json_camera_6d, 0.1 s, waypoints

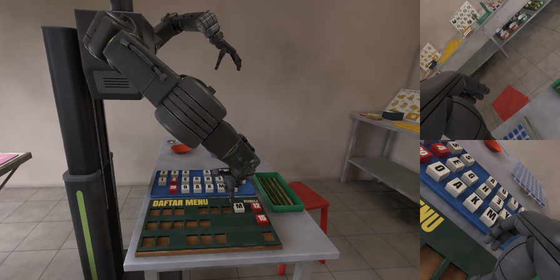R 68 188 764, -3 95 32, -9 -32 94, 43, tips 12 11 105, 20 67 106, 5 67 106, -8 33 51, -18 33 45. L 77 -314 963, -3 95 32, -99 1 -11, 81, tips 13 10 103, 18 -89 104, 3 -90 105, -11 -90 102, -24 -88 86. Base. Camera 482, 3 -95 -32
{"right": {"position": [0.068, 0.188, 0.764], "rotation": [-0.996, -0.005, -0.093, -0.086, -0.322, 0.943], "gripper": 0.043, "thumb": [0.012, 0.011, 0.105], "index": [0.020, 0.067, 0.106], "middle": [0.005, 0.067, 0.106], "ring": [-0.008, 0.033, 0.051], "little": [-0.018, 0.033, 0.045]}, "left": {"position": [0.077, -0.314, 0.963], "rotation": [0.110, 0.325, -0.939, -0.993, 0.005, -0.115], "gripper": 0.081, "thumb": [0.013, 0.010, 0.103], "index": [0.018, -0.089, 0.104], "middle": [0.003, -0.090, 0.105], "ring": [-0.011, -0.090, 0.102], "little": [-0.024, -0.088, 0.086]}, "base": [0.000, 0.000, 0.000]}

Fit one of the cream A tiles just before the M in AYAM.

{"right": {"position": [0.036, 0.175, 0.793], "rotation": [-0.995, -0.011, -0.099, -0.090, -0.324, 0.942], "gripper": 0.044, "thumb": [0.012, 0.011, 0.105], "index": [0.020, 0.068, 0.106], "middle": [0.005, 0.067, 0.106], "ring": [-0.009, 0.034, 0.052], "little": [-0.018, 0.034, 0.047]}, "left": {"position": [0.078, -0.314, 0.963], "rotation": [0.110, 0.324, -0.939, -0.993, 0.006, -0.114], "gripper": 0.081, "thumb": [0.013, 0.010, 0.103], "index": [0.018, -0.089, 0.104], "middle": [0.003, -0.090, 0.105], "ring": [-0.011, -0.090, 0.102], "little": [-0.024, -0.088, 0.086]}, "base": [0.000, 0.000, 0.000]}
